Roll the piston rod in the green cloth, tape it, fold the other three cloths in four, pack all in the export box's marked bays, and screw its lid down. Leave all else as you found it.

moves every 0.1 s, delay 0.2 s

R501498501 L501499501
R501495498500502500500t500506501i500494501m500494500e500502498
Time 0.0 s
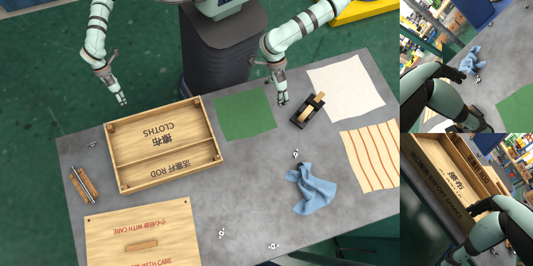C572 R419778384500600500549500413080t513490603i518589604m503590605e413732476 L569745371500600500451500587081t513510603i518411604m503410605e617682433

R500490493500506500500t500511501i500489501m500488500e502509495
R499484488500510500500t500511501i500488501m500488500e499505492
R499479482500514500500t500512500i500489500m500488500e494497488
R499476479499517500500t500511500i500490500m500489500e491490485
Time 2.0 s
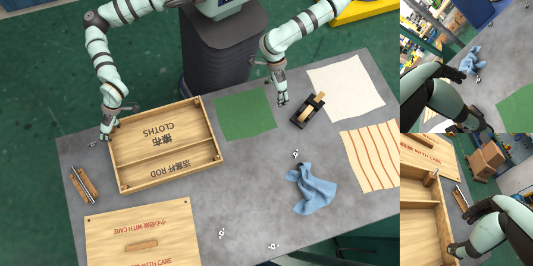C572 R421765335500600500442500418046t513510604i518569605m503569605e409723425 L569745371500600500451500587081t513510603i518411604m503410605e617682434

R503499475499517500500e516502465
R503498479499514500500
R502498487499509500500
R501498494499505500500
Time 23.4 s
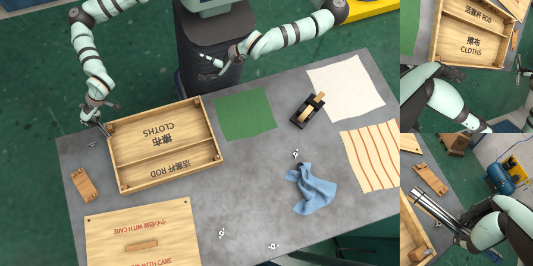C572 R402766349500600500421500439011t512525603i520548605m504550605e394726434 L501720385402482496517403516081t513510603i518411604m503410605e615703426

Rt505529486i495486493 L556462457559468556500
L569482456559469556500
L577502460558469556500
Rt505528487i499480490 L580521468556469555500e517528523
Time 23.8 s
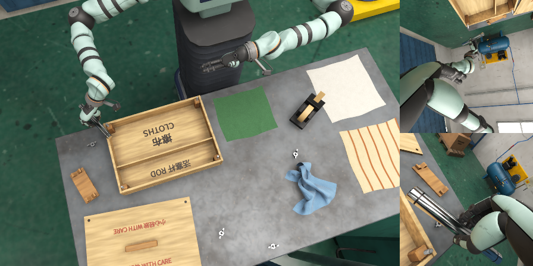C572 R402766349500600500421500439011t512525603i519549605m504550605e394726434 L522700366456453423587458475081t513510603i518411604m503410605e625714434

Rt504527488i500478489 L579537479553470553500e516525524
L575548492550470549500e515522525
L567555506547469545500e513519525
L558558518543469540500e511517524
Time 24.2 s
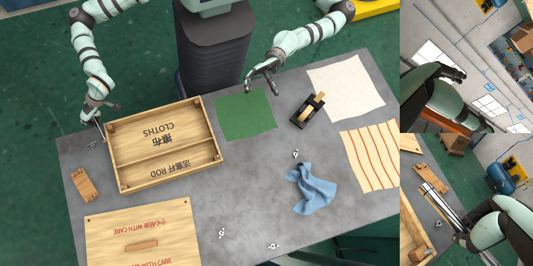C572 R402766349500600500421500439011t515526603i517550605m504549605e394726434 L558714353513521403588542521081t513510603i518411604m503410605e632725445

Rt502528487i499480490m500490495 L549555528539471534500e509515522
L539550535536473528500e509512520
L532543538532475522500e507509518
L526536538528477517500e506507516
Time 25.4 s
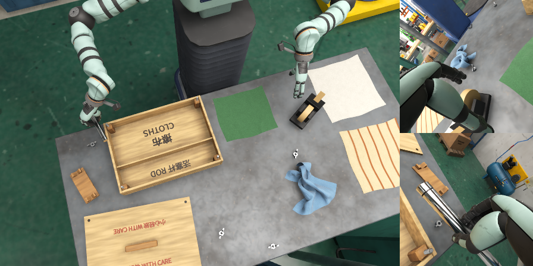C572 R402766349500600500421500439011t514526603i518550605m504549605e394726434 L593761388500600500486500599081t513510603i518411604m503410605e640735465

hold
Rt501528487i498480491
hold
L501498503
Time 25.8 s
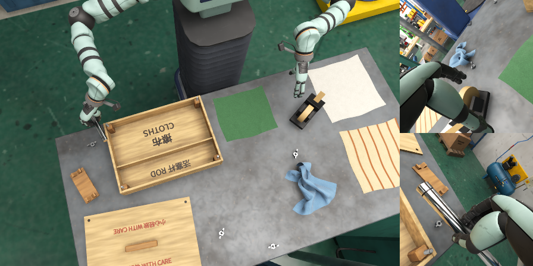C572 R402766349500600500421500439011t514526603i518550605m504549605e394726434 L594761388500600500486500599081t513510603i518411604m503410605e640734465

Ri496483492 L502497503
L502498503
hold
Ri502477488
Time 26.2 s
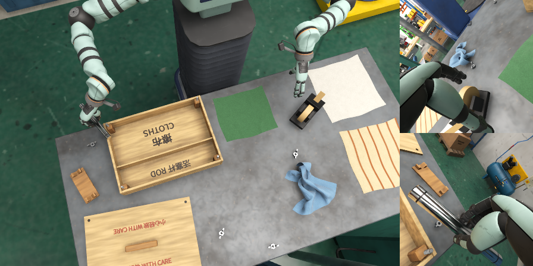C572 R402766349500600500421500439011t511526603i514550605m503550605e394726434 L594761389500600500486500599081t513510603i518411604m503410605e641734465

Rt501522489i502477489m501490496
R503497502t503517492i501481492
R511496503500497500500i499483493m500495499
R522496504500494500500t503519491i498484493m499494498
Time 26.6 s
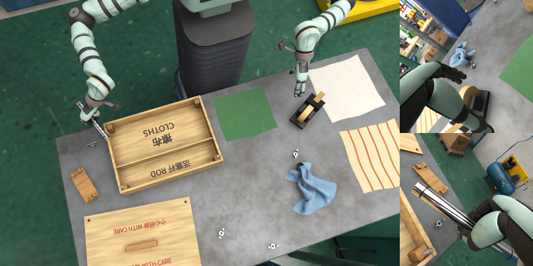C572 R402766349500600500421500439000t512537600i518542603m505540601e394726434 L594761389500600500486500599081t513510603i518411604m503410605e641734465

R534495505500491500500t502521489m499494497
R542495506499488500500i498482492
R545494506499487500500t502522488m501495498
R545494506500487500500i497481491
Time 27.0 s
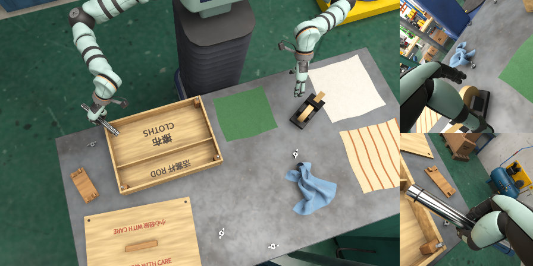C572 R413766351500600500428500431000t513537600i518543604m503538601e394726433 L594761389500600500486500599081t513510603i518411604m503410605e641734465

R545495506500487500500i497480490
R545495506500487499500
R545495507500487499500e510510486
R545495507500488499500
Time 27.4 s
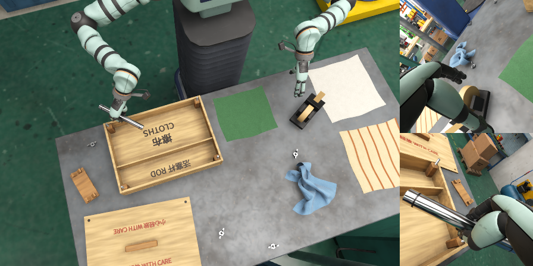C572 R433765353499600500443499418000t512537600i519543605m503538602e397728428 L594761389500600500486500599081t513510603i518411604m503410605e641734465

R545495507500488499500
R545495507500487500500i497481491m502494497
R545496508500488500500
R545496509500488499500
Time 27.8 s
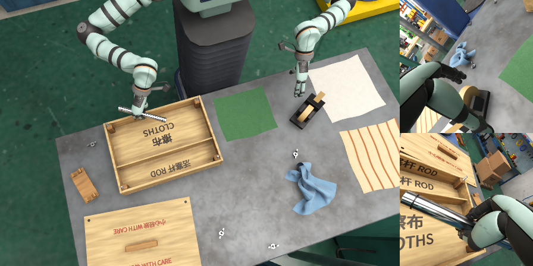C572 R452764356499600500459500409000t512537600i519542605m503538602e403732420 L594761389500600500486500599081t513510603i518411604m503410605e641734465

R544496510500488499500i497478489e522515481
R544497511500489499500
R544498511500489499500
R544498512500489500500
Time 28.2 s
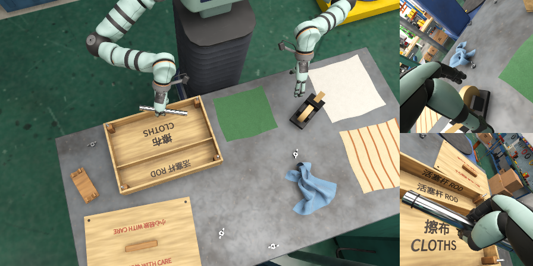C572 R472764360500600500476500403000t512536600i518544606m503537602e412738412 L594761389500600500486500599081t513510603i518411604m503410605e641734465

R543498513500489500500
R543498513500489499500
R543499513500490499500
R543498513500490499500e534512487
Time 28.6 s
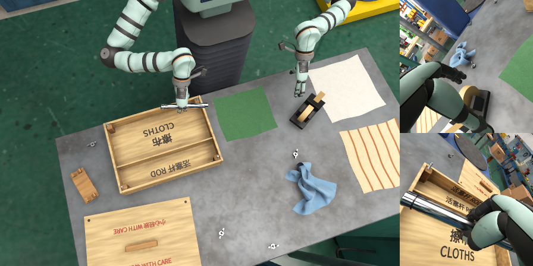C572 R491764364499600500493500400000t511536600i518543606m503537602e425743403 L594761389500600500486500599081t513510603i518411604m503410605e641734465

R543498513500489500500
R543499513500489500500
R542499513500490499500
R542500513500490499500
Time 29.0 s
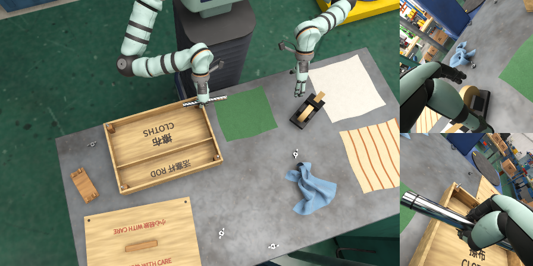C572 R510765370499600500509500400000t511536600i519543606m503537602e440747398 L594761389500600500486500599081t513510603i518411604m503410605e641734466

R542503513500490499500
R541506513500490499500
R538513512500492499500
R534520511500494499500m501494496 L499498501
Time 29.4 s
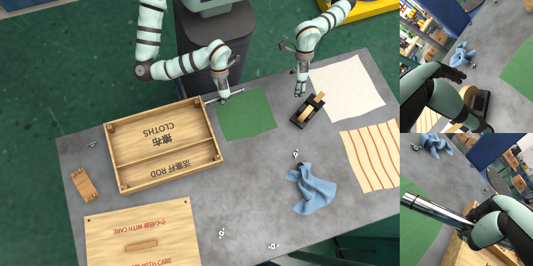C572 R532768376500600500526500403000t511536600i519543606m503537602e455749396 L594761389500600500486500599081t513510603i518411604m503410605e641734466

R527528510
R521534508500499499500
R518537507
R516535506t503523488m500495497
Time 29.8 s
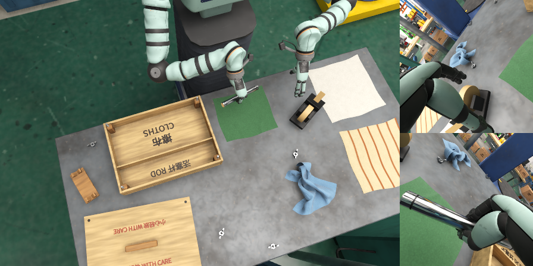C572 R544778380499600500531500405000t512536600i519543606m505537602e464753399 L594761389500600500486500599081t513510603i518411604m503410605e641734465

R511526505
R506515503
R502505501m501494496
hold
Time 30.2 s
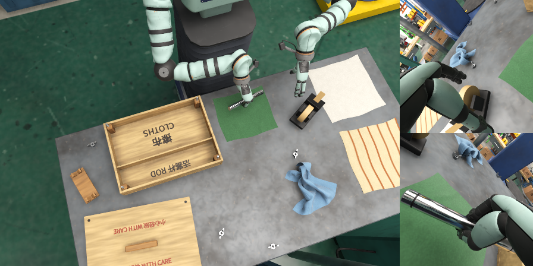C572 R550792382500600500531500405000t512536601i519543606m503536602e468756401 L594761389500600500486500599081t513510603i518411604m503410605e641734465

R498498501
hold
Rm500495497
hold
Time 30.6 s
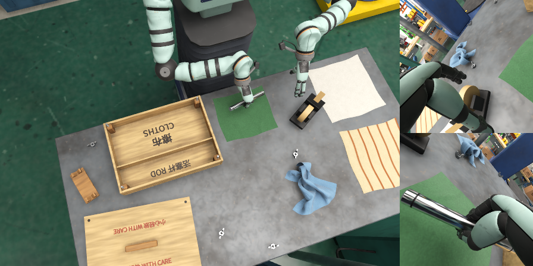C572 R551793382500600500531500405000t513536601i519543606m504537602e468757402 L594761389500600500486500599081t513510603i518411604m503410605e641734465

R498497500
Re499496496
R498498500m501495496
hold
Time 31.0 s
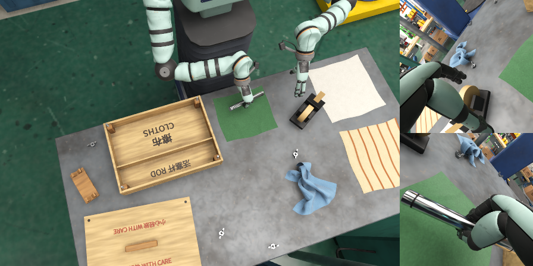C572 R551793382500600500531500405000t512536601i519543606m504536602e468756401 L594761389500600500486500599081t513510603i518411604m503410605e641734465

hold
hold
R499499501
R498502502
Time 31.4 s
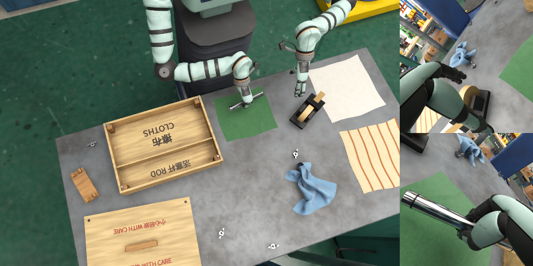C572 R550794382500600500531500405000t512536601i519543606m503536602e468756401 L594761389500600500486500599081t513510603i518411604m503410605e641734465

R497505502500501499500
R497507502501502499500
R497507502501502499500
R497507502500502499500
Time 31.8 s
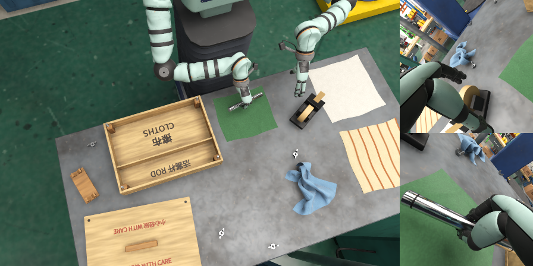C572 R550797382501600500530500405000t512536601i519543606m503536602e467757402 L594761389500600500486500599081t513510603i518411604m503410605e641734465

R497508502500502499500
R498507502500501498500
R498505502500501498500
R498502501
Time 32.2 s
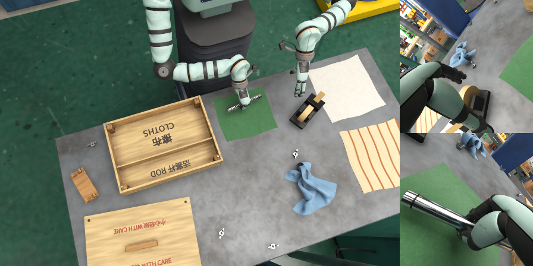C572 R549801383503600501527500404000t512536601i519543606m503536601e466758403 L594761389500600500486500599081t513510603i518411604m503410605e641734465

R499499501
hold
hold
R499499501t503518491i497483492m501496497
Rt501506498i499494498m500499499
